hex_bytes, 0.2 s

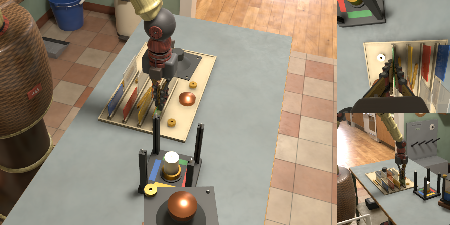R -10 801 811, 1 100 0, -95 1 30, 2. Base. Camera 881, 2 72 69, 100 -2 0

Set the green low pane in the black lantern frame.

80A7FA6BE7FD8006EAFF7800800800
